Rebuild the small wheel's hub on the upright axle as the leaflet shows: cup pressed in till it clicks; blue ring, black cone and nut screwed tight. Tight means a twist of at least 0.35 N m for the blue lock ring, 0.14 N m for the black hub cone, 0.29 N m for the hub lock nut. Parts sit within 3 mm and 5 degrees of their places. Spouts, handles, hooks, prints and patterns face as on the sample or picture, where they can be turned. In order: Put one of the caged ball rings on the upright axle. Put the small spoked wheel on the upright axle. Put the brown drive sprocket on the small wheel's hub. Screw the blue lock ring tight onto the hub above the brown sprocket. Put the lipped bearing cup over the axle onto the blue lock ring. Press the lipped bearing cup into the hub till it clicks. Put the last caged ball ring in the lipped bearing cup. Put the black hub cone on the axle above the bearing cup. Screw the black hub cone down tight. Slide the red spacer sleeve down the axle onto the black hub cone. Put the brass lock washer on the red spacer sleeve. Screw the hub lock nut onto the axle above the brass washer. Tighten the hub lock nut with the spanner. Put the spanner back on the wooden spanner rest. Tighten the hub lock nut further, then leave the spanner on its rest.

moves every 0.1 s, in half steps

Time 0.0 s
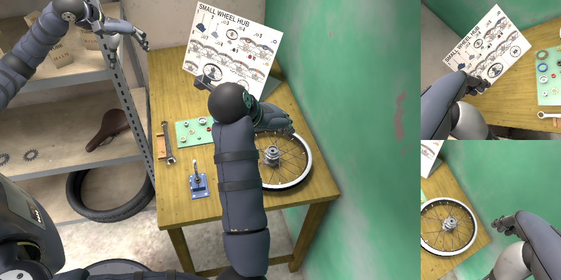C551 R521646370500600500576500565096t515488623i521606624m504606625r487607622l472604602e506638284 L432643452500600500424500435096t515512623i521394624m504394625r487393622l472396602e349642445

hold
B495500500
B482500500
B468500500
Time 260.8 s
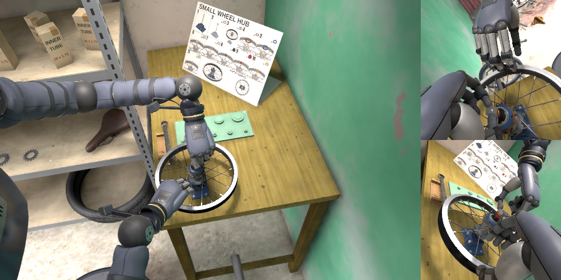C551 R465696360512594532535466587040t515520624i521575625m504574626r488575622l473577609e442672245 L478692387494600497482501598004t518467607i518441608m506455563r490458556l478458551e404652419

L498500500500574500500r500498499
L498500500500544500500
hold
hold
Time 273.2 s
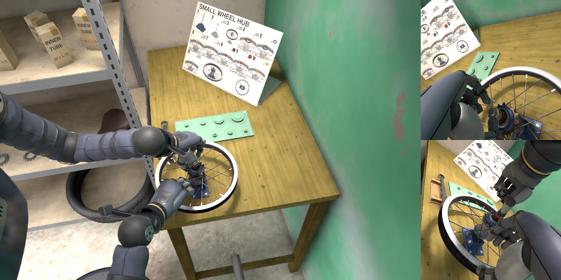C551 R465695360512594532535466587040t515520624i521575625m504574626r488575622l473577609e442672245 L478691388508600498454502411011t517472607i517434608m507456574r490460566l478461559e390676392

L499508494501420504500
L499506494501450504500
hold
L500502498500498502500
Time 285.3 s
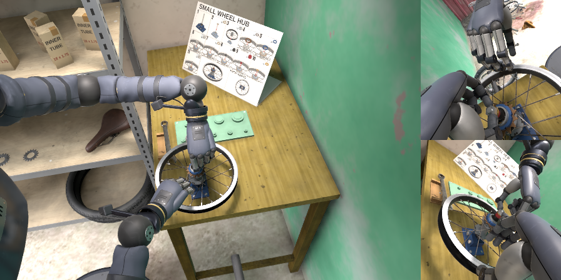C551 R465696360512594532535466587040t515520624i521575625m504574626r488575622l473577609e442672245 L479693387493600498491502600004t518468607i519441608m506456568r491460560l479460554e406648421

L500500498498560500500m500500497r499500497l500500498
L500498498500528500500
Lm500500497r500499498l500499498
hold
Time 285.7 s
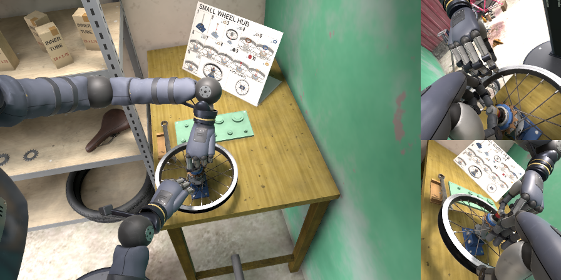C551 R465696360512594532535466587040t515520624i521575625m504574626r488575622l473577609e442672245 L479693386492600499518502598004t518467607i520441608m506456564r490460557l479460552e414647419

hold
Lm500499499r499499499l500499499
hold
L498498499
Lr500498500l500499500
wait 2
Lt501492496i501508495r500500499
Lt501500500i500501500r500501500
Lt500502500i500499500
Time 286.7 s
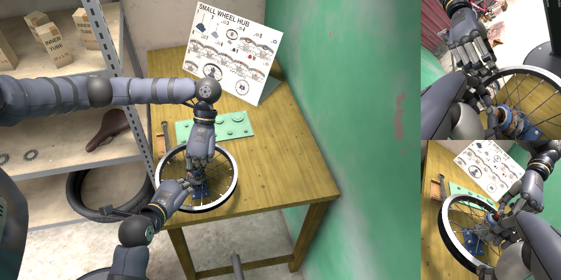C551 R465696360512594532535466587040t515520624i521575625m504574626r488575622l473577609e442672245 L479693386492600499518502598005t518468607i520441609m506455563r490458556l478458551e413647419

Lt500503500i500497500
Lt500504501i500496500
Lt500505500i499494499m500501503r500501502l500501502
Lt500502499m500501506r500501504l500501503
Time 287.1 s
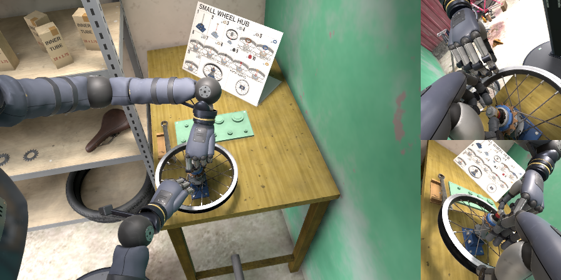C551 R465696360512594532535466587040t515520624i521575625m504574626r488575622l473577609e442672245 L478692386492600499518502598013t518473607i519435608m506456564r490459557l478459552e413647419

Li498498500m500500506l501502505
Lt500499499i499500500m500500506r500501506l501501502
Li499500500m500500506l501502503
Lr500501505l501501503
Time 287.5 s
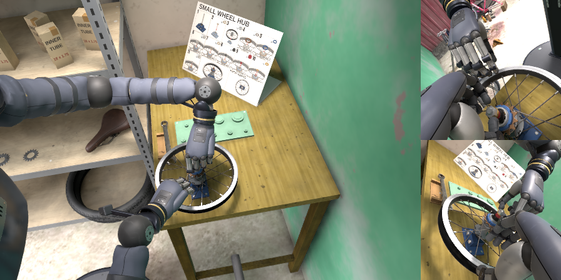C551 R465696360512594532535466587040t515520624i521575625m504574626r488575622l473577609e442672245 L478692386492600499518502598012t518473606i518434608m506456573r490460564l479461556e413647419

Lr500500502l501501503
Lr500500501l500500502
Lr500500501e500510492
Ll500500501e501526477
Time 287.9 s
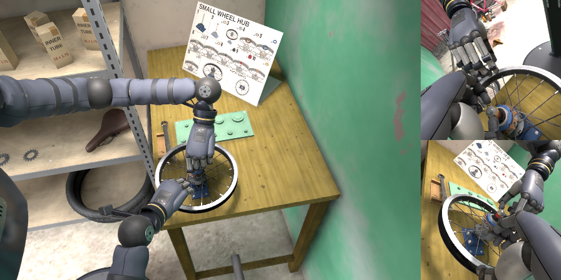C551 R465695360512594532535466587040t515520624i521575625m504574626r488575622l473577609e442672245 L478692386492600499518502598012t518473606i517434608m506456574r490460566l479461559e413648418

Le501534469
Le504536464
Le505536460
Le507534457
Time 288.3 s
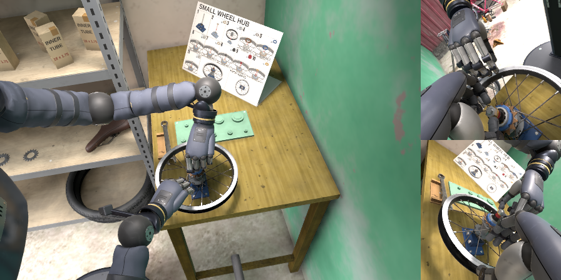C551 R465695360512594532535466587040t515520624i521575625m504574626r488575622l473577609e442672245 L478692386492600499518503598012t518473606i517434608m506456574r490460566l479461559e414656410

Le509528459
hold
hold
hold
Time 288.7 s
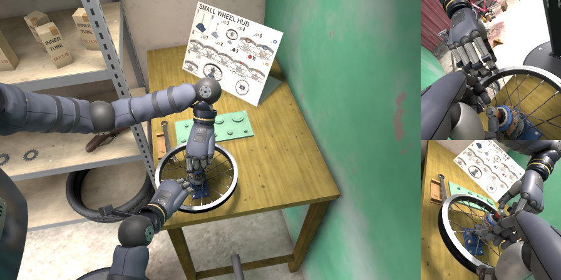C551 R465695360512594532535466587040t515520624i521575625m504574626r488575622l473577609e442671245 L478692386492600499518502598012t518473606i517434608m506456574r490460566l479461559e415660405

L511476502500496500500t499503500i499497500e509486512
L517454504500490500500e511472528
L507464513502478500500i500497500e488476538
L490488521502468500500e460486540
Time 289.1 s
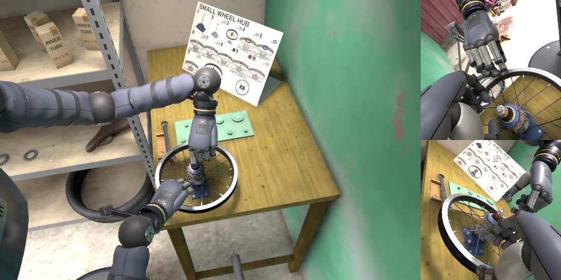C551 R465696360512594532535466587040t515520624i521575625m504574626r488575622l473577609e442672245 L480686388492600499506501600017t517475606i517431608m506456574r490460566l479461559e415656410

L482502527500464498500e445492539
L478506528500464498500e442498532
L478508528502464500500
L480508527502464500500
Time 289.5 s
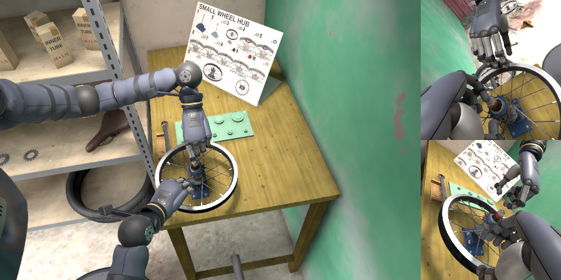C551 R465696360512594532535466587040t515520624i521575625m504574626r488575622l473577609e442672245 L476687394493600498478500598017t517476606i517430608m506456574r490460566l479461559e403655417

L480506527502464500500
L480506527501464498500
L478508528501464498500
L478508528502464500500
